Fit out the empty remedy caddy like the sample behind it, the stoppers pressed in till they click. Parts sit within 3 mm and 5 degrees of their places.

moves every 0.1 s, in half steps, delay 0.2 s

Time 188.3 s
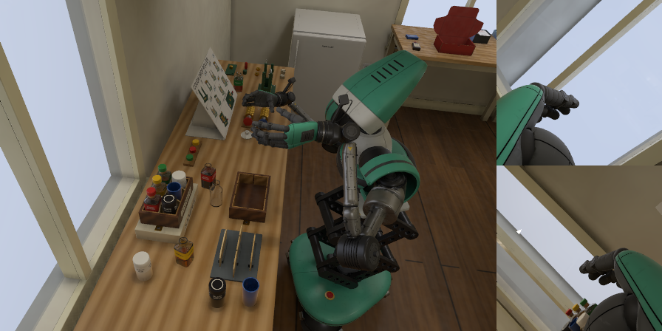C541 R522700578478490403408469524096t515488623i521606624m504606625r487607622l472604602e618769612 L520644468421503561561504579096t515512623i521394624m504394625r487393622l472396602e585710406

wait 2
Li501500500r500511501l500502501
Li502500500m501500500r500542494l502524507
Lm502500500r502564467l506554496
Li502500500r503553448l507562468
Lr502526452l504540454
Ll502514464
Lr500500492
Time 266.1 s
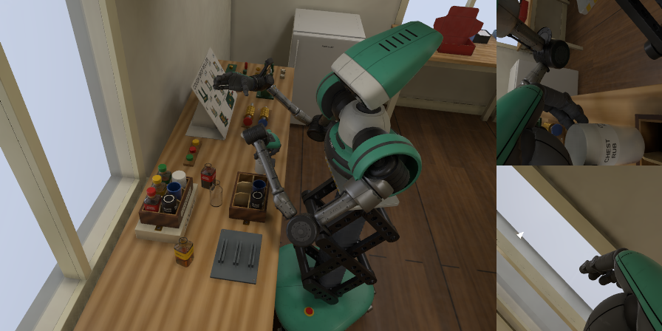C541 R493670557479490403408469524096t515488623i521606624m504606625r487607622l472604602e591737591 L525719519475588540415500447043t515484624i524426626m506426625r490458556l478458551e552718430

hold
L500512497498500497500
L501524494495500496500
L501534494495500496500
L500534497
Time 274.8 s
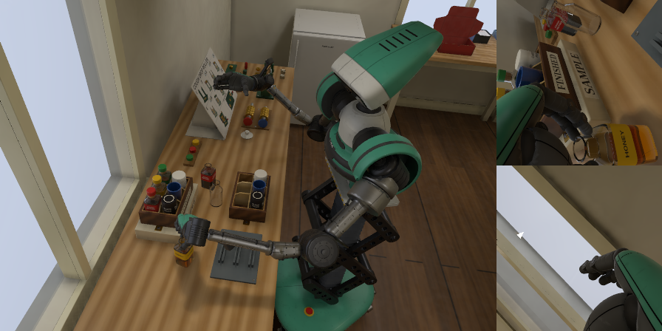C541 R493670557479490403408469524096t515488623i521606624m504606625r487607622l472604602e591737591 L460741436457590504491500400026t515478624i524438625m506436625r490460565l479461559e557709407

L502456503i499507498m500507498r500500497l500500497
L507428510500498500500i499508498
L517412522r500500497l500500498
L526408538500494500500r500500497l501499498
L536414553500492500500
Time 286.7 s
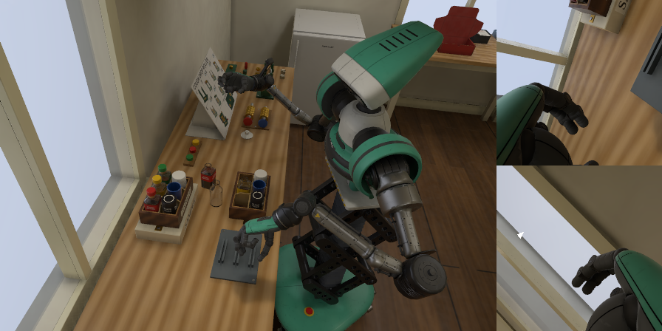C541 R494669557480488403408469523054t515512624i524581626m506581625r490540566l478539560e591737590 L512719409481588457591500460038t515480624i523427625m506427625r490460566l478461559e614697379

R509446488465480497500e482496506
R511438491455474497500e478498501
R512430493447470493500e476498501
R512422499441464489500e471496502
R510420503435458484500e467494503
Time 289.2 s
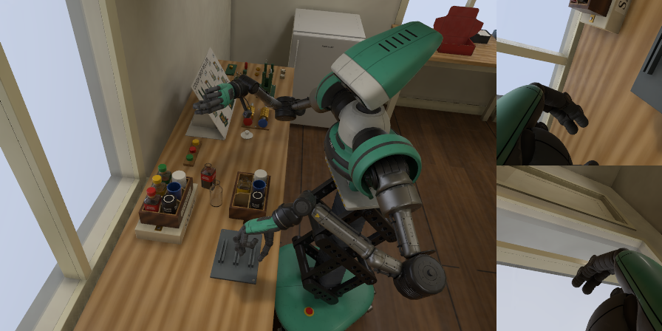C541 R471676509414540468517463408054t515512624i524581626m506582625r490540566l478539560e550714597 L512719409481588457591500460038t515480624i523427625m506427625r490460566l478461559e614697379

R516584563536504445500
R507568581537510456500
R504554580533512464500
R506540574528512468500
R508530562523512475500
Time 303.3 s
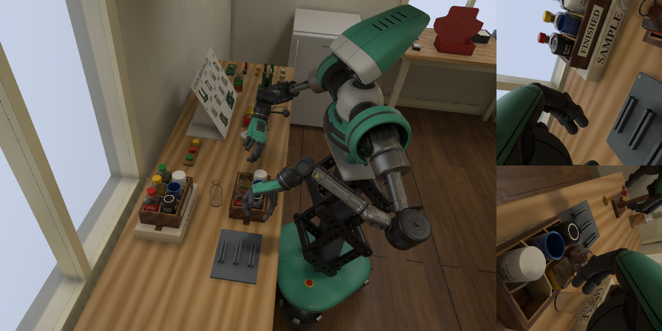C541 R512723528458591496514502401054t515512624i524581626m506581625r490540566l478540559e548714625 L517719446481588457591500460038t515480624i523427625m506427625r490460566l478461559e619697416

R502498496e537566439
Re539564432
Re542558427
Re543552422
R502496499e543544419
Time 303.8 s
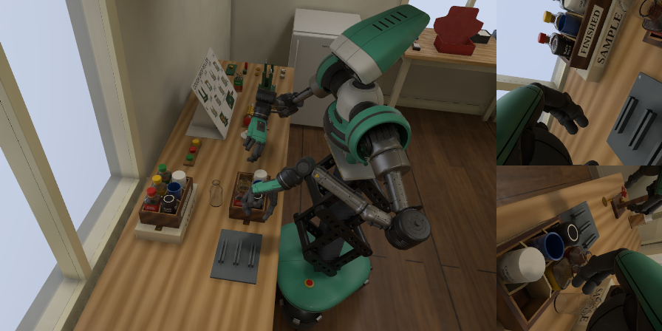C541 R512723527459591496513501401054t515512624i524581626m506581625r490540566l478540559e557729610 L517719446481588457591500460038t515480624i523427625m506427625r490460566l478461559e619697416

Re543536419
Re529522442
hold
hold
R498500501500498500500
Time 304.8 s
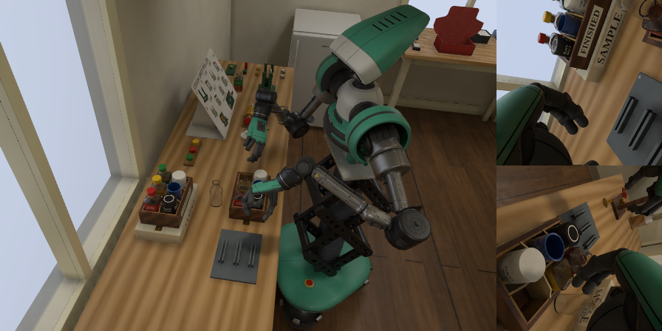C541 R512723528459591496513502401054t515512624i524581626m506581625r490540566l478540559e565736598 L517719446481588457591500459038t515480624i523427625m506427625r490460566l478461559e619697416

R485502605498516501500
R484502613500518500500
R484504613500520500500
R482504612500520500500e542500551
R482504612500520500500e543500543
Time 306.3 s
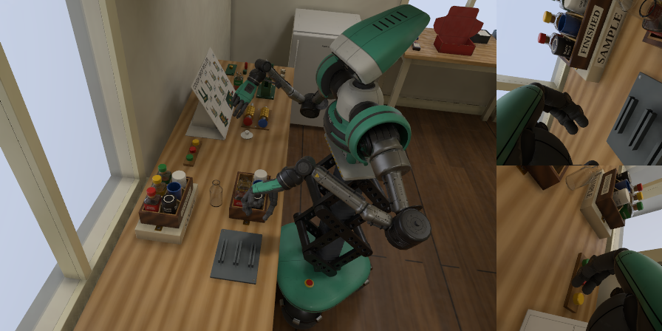C541 R500725610460591515467501406054t515512624i524581626m506581625r490540566l478540559e588733633 L517719446481588457591500459038t515480624i523427625m506427625r490460566l478461559e619697416

R494502613500520500500e506490518
R495504612502520499500e505488519
R495502612502520499500e502486519
R498504612503520500500
R499502614501518502500
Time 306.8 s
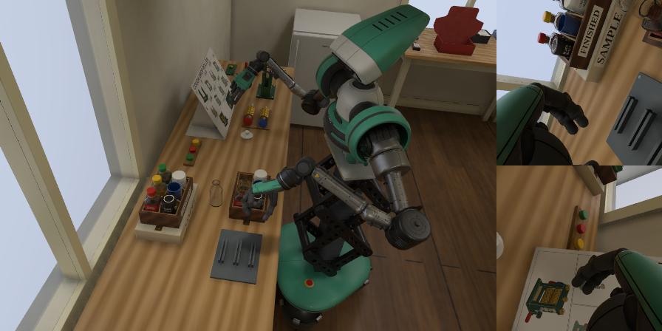C541 R498727642463590522450501414054t515512624i524581626m506581625r490540566l478540560e590730638 L517719446481588457591500459038t515480624i523427625m506427625r490460566l478461559e619697416

R501504613501518502500
R501502613500520500500
R504504613502520499500
R504502613503520500500
R504502613501520502500
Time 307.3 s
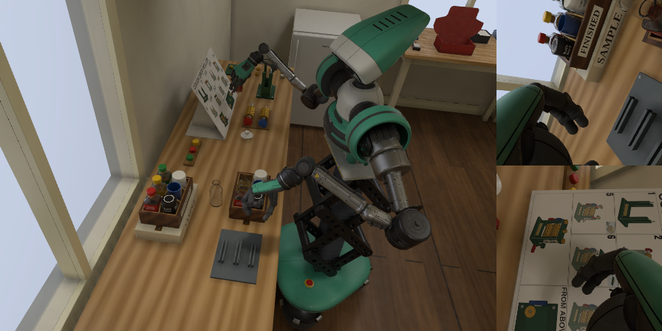C541 R498727671467590527436500423054t515512624i524581626m506581625r490540566l478540559e589724644 L517719446481588457591500459038t515480624i523427625m506427625r490460566l478461559e619697416

R504502613501520502500
R506504614503518500500
R505502615503518500500
R504502610502520499500
R504502598500518500500
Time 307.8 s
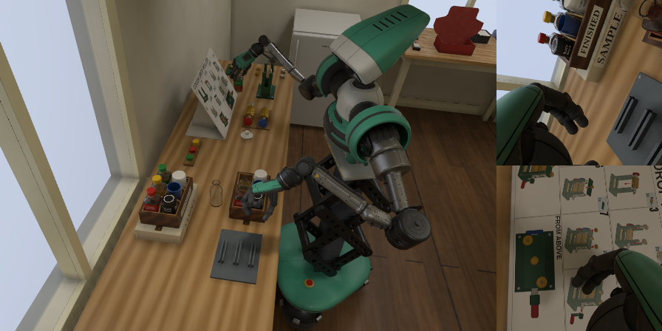C541 R499728701471590533424500434054t515512624i524581626m506581625r490540566l478540560e585715652 L517719446481588457591500459038t515480624i523427625m506427625r490460566l478461559e619697416

R504506580503514500500
R503514556503510500500
R502520532
R500514513
hold
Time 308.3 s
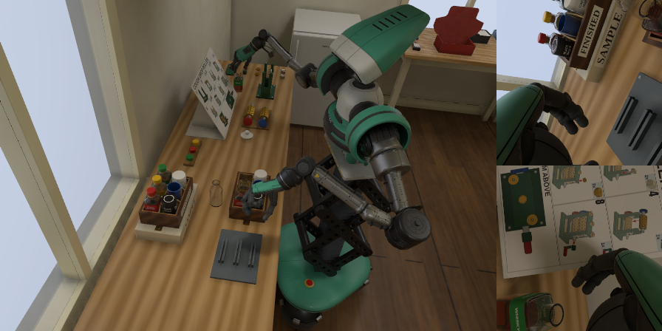C541 R500730718475590535418500443054t515512624i524581626m506581625r490540566l478540560e581706656 L517719446481588457591500459038t515480624i523427625m506427625r490460566l478461559e619697416

hold
R499502498t500502500i500499500m500499500
R500510497500502500500t500506500i500495500m500495500
R500518497
R500524497t500505500i500495500m500495500
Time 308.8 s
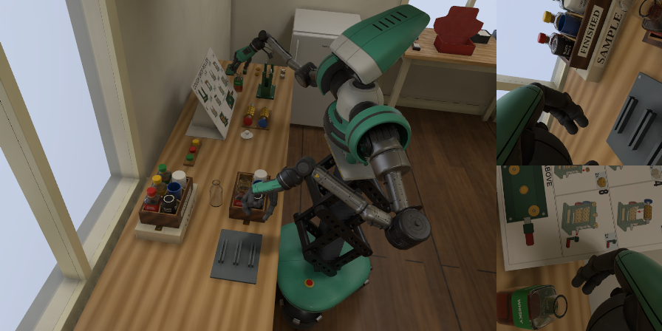C541 R500732719475590536418500443053t515513624i524581626m506581625r490540566l478540559e581706656 L517719446481588457591500460038t515480624i523427625m506427625r490460566l478461559e619697416

R500526497i500498500m500499500
R500522497501502502500t500507499i499496499m500497499r500500498l501500499
R499516498t500500499i500498500m500499500r499500500l501500500
Rt500504499i500496499m500496499r500500499l500500499
Rt500497500i500501500m500500501r500500501l500500501
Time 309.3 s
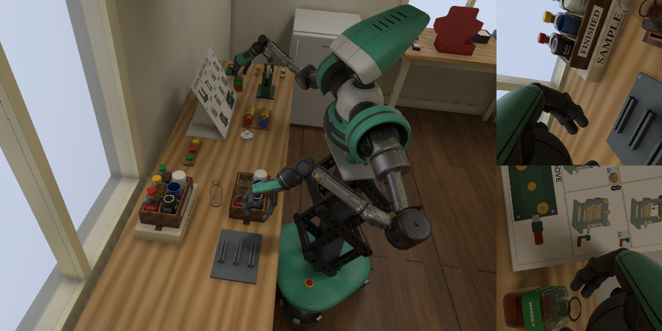C541 R500738719475590537417500445038t515522624i523574625m506575625r490540565l479540559e582709655 L517719446481588457591500460038t515480624i523427625m506427625r490460566l478461559e619697416

Rt500498501i500501500
hold
Rt500501501i500498501m500497500
Rt500505500i500495500m500494499
hold
Rt500505500i500493500m500495500
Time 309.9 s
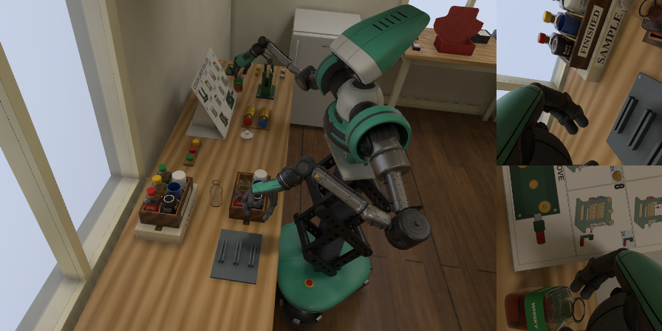C541 R500738719475590537417500445037t515521625i524572626m506572625r490540566l479539560e582709655 L517719446481588457591500460038t515480624i523427625m506427625r490460566l478461559e619697416

Rt500504500m500496500
Rt500504500i500495500m500498500
Rt500503499i500498499
Rt500508498i499496499m500497499r500500498l500500498
Rt501511497i499495498m500495498r500500497
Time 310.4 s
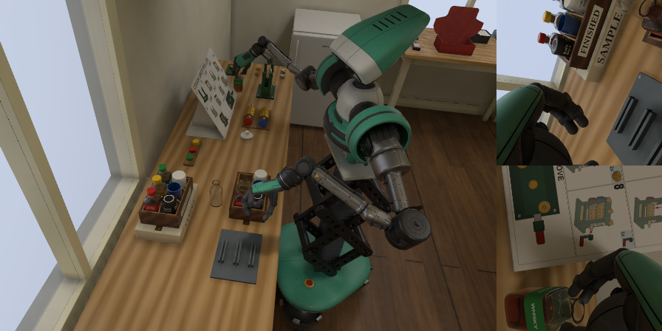C541 R500738719475590537417500445028t515524625i524567626m506568625r490540566l479539560e582709655 L517719446481588457591500460038t515480624i523427625m506427625r490460566l478461559e619697416

Rt501509498m500496498l501500497
R502496499i499494498m500495498r500500497
R500478500m500495499r500500497l501501498
R499456498l501500498
R499426498t500510498r500500497l500500498
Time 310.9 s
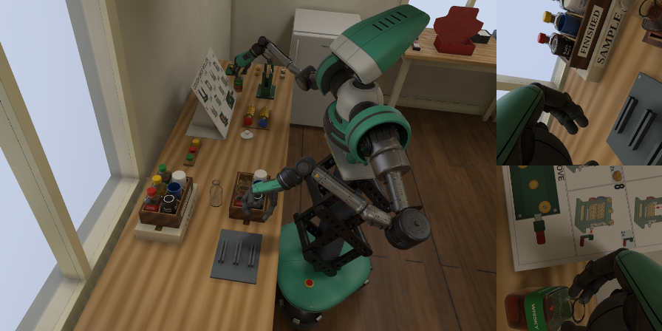C541 R500736719475590537417500445027t515526624i523566625m506567625r490540562l479540556e582709655 L517719446481588457591500460038t515480624i523427625m506427625r490460566l478461559e619697416

R501408494
R499400483500498500500r500501497l500500498
R499404466500494500500t501512497i500494499m500494498l500501498
R497416444500488500500t501513497i499493499r500501498l500501498
R496428425500482500500r500501498l500501498
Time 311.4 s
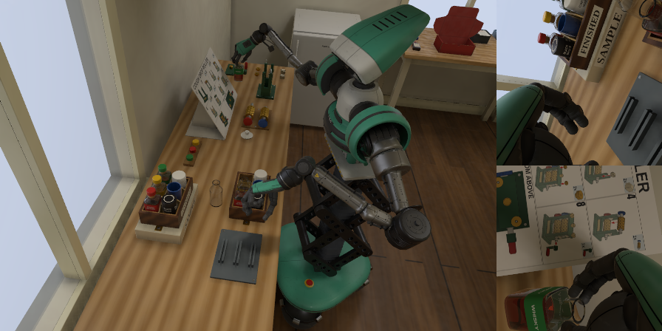C541 R500716715475590537418500443026t515526624i524566625m506567625r490540558l479540553e581703658 L517719446481588457591500460038t515480624i523427625m506427625r490460566l478461559e619697416

R495448408500478500500t501513497m499493497
R495462395497476500500r499501499l500501499
R495476388497474500500
R494484384497474500500
R493492382500474500500r500502499
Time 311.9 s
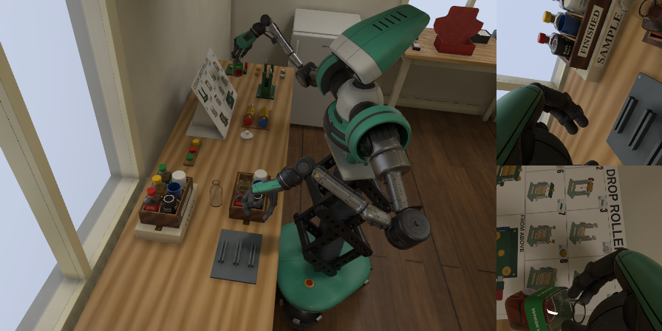C541 R499703692468589532430500429024t515527624i523565625m506566625r490542556l478542551e582707656 L517719446481588457591500460038t515480624i523427625m506427625r490460566l478461559e619697416

R494492384500472500500e502524486
R495494382497472500500e508514494
R497494381497472500500e506510495
R497494381497472500500e501508494
R498492383497472500500e505496504
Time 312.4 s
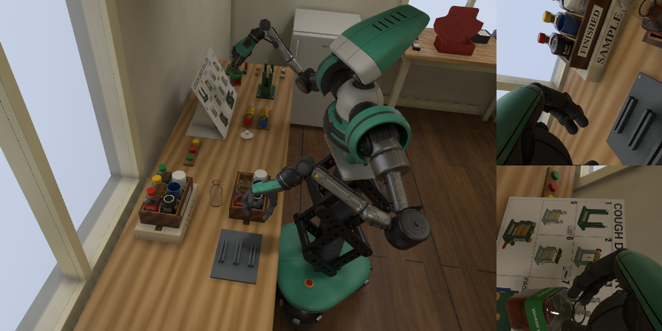C541 R497701662462589524448501415024t515527624i523565625m506566625r490543556l478542551e583712653 L517719446481588457591500460038t515480624i523427625m506427625r490460566l478461559e619697416

R498494383497474500500e505492506
R500494382498474501500
R503494382498472501500
R503492382497472500500
R503492382497472500500
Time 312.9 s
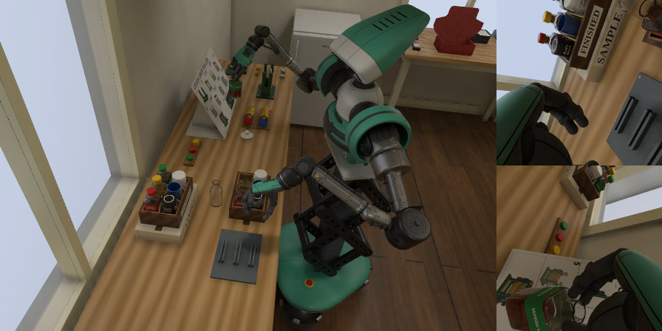C541 R498700629458590514471501404024t515527624i523565625m506566625r490543556l478542551e582712653 L517719446481588457591500460038t515480624i523427625m506427625r490460566l478461559e619697416

R504492384497472500500
R505492382498472501500
R508492383498474501500
R510492381498474501500
R510492381497472500500
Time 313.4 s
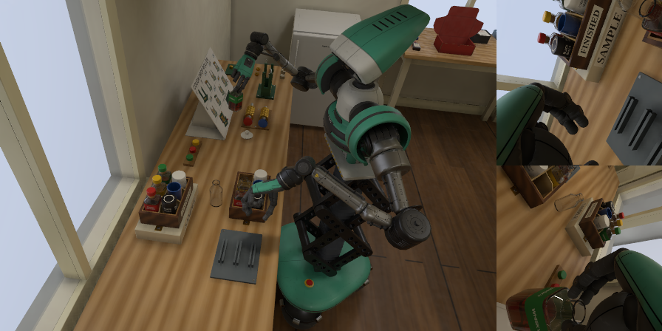C541 R500698599456590504494502400024t515527624i523565625m506566625r490543556l478542551e573709652 L517719446481588457591500460038t515480624i523427625m506427625r490460566l478461559e619697416

R510492381497472500500
R511492380498472501500
R514492381498472501500e432508441
R514492381498472501500
R515492382497474500500
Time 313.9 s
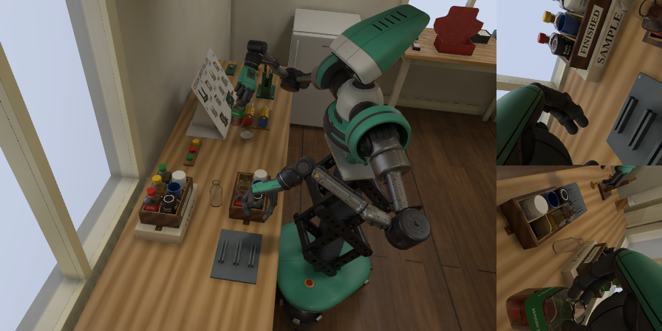C541 R503697572457590495516502401024t515527624i523565625m506566625r490543556l478542551e558708642 L517719446481588457591500460038t515480624i523427625m506427625r490460566l478461559e619697416

R515492382499474498500
R515494382498474501500
R515496385498474501500
R514504391498474501500
R513516399498476501500
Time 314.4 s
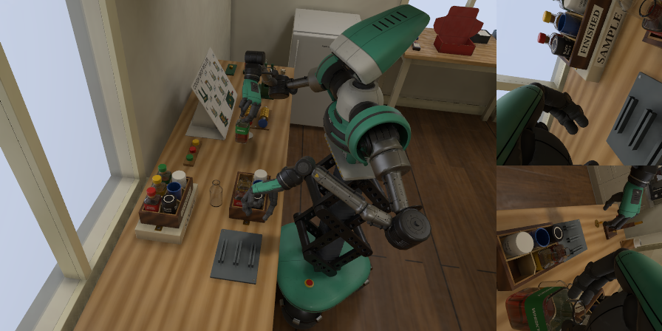C541 R507696542460590485538501407024t515527624i523565625m506566625r490543556l478542551e543707623 L517719446481588457591500460038t515480624i523427625m506427625r490460566l478461559e619697416

R513536415497480500500
R509552433497484500500
R507558457500490500500
R503554478500494500500
R504542492
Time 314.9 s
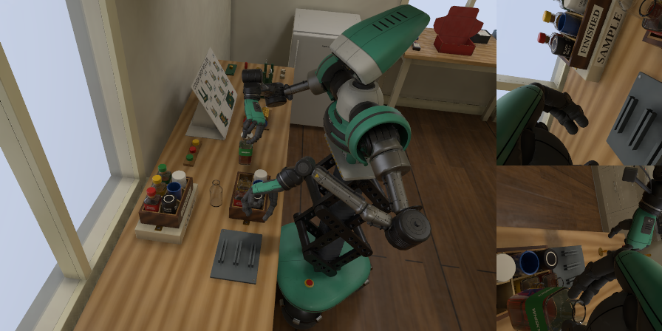C541 R509707521463590479552501415024t515527624i523565625m506566625r490543556l478542551e540710611 L517719446481588457591500460038t515480624i523427625m506427625r490460566l478461559e619697416

R502530499
R501514502t500512497i500494498m500494498
R500504500
hold
hold
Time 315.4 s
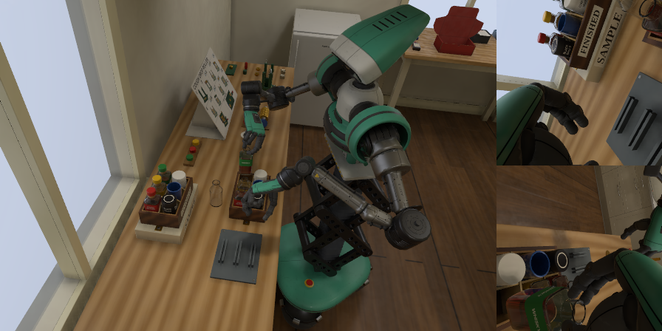C541 R510713521463590478553501415024t515527624i524564625m506566625r490543556l478542551e542713612 L517719446481588457591500460038t515480624i523427625m506427625r490460566l478461559e619697416

R503502500501514502500
R507508500503526500500
R507518500503524500500
R506526501502512499500
R501532502500504500500
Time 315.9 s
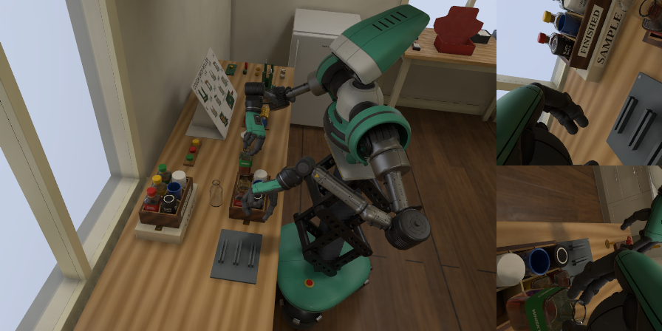C541 R510715521461591484542502409023t515527624i524564625m506566625r490543556l478542551e544715613 L517719446481588457591500460038t515480624i523427625m506427625r490460566l478461559e619697416

R500534500
R502534499
R503536498
R503546500
R501554502
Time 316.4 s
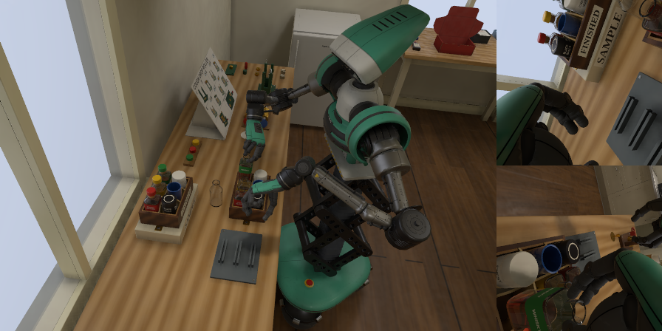C541 R511725521461591485540502409023t515527624i524564625m506566625r490543556l478542551e547718615 L517719446481588457591500460038t515480624i523427625m506427625r490460566l478461559e619697416

R501552502
R500540500
R500522500
hold
hold
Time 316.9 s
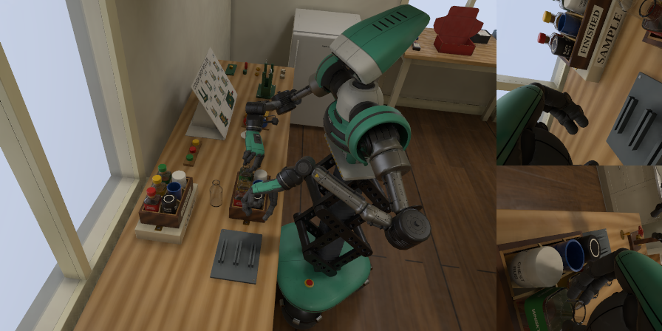C541 R510735521461591485540502409023t515527624i524564625m506567625r490543556l478542551e552722617 L517719446481588457591500460038t515480624i523427625m506427625r490460566l478461559e619697416

hold
hold
hold
hold
hold
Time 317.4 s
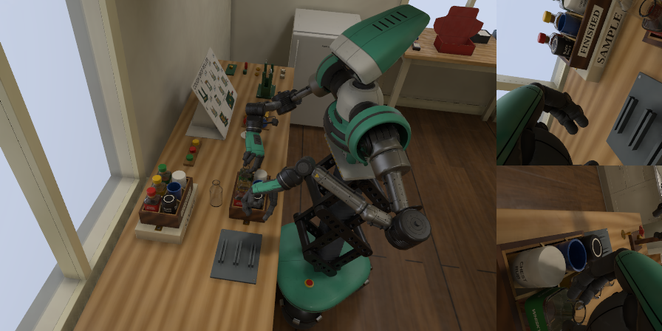C541 R511735521461591485540502409023t515527624i524564625m506567625r490543556l478542551e552722617 L517719446481588457591500460038t515480624i523427625m506427625r490460566l478461559e619697416

hold
R501502502500500497500
R501506502t502513497
R501508502
hold
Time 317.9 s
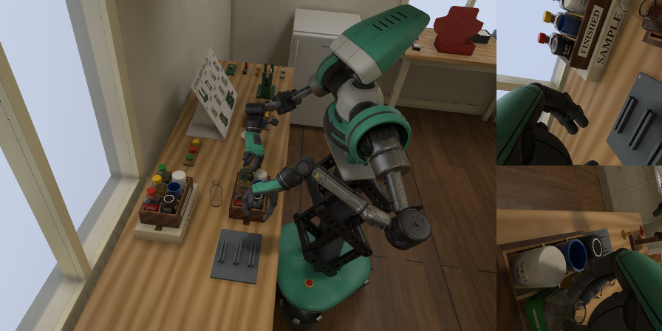C541 R511736521462591485540502409023t515527624i524564625m506567625r490543556l478542551e552722617 L517719446481588457591500460038t515480624i523427625m506427625r490460566l478461559e619697416

hold
hold
Rt500506499i499498500m500496499
Rt499500500i500499500m500499500
Rt500499500i500501500m500501500
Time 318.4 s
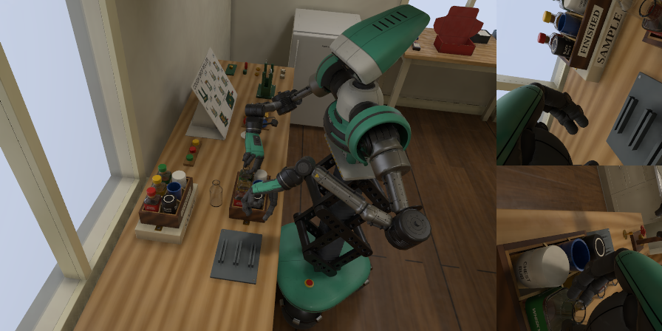C541 R511736521462591485540502409023t515527624i524564625m506567625r490543556l478542551e552722617 L517719446481588457591500460038t515480624i523427625m506427625r490460566l478461559e619697416

R500500500t500499500i500502500m500502500
Rt500499500i500503500m500503500
Rt500498500i500503500m500503500
Rt500495500i500506500m500506500r500498504l501498502
Ri500506500m500504500l500499503
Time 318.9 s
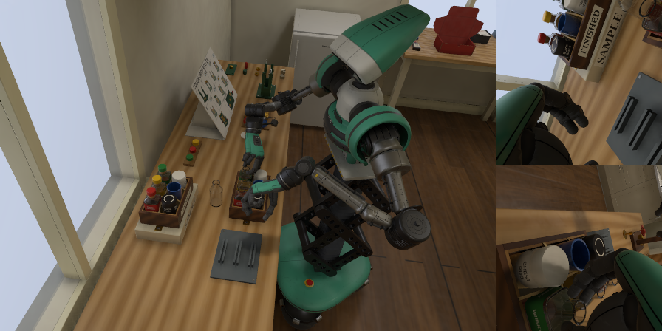C541 R511736521462591485540502409030t515524624i524567625m506570625r490543556l478542551e552722617 L517719446481588457591500460038t515480624i523427625m506427625r490460566l478461559e619697416

Rm500502500r500498507l501498506
Rr500500504
Rr500500503l500500503
Rr500500502l500500502
Rr500500502l500500502
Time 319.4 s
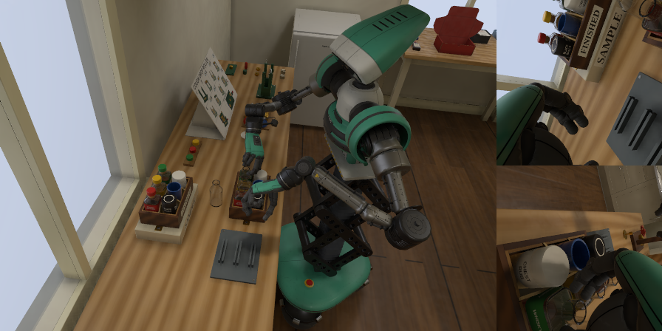C541 R511737521462591485540502409038t515520624i524573625m506573625r490541563l478540558e552722617 L517719446481588457591500460038t515480624i523427625m506427625r490460566l478461559e619697416

Rr500500502
Rr500500502
R500488500t500494500i499506500m501505500
R500466500t500492500i499508500m501508500r500499501
R495442504e483488491
R485422514500504500500i500504500m500504500
R466428531500508500500
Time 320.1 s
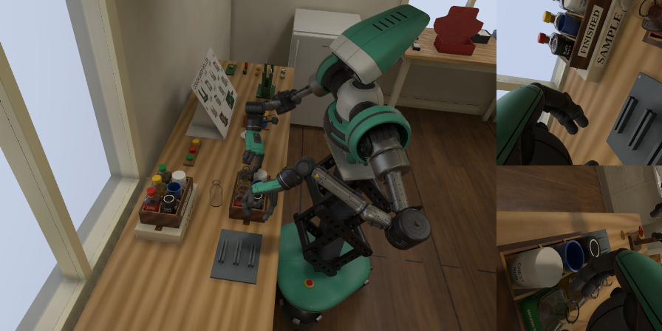C541 R510729522462591485540502408052t515513624i523580625m507581626r490540566l478540559e550720616 L517719446481588457591500460038t515480624i523427625m506427625r490460566l478461559e619697416

R440454553500512500500
R424490571500514500500
R417516579499514498500
R417530579499516498500
R417536576500516500500
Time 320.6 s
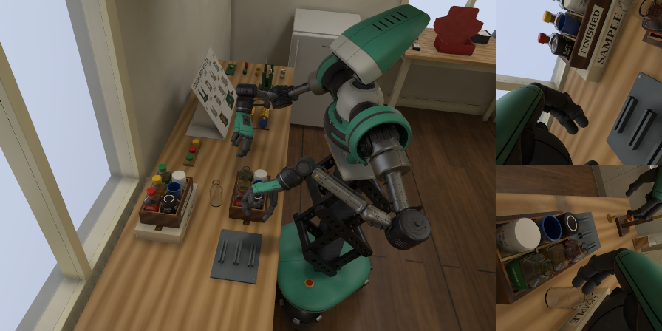C541 R495722535461591488531501405054t515513624i524581625m506581626r490540566l478540559e548715621 L517719446481588457591500459038t515480624i523427625m506427625r490460566l478461559e619697416

R417536576500516503500
R417536576498516501500
R418536578500516500500
R417534579500516500500
R416534577501516502500
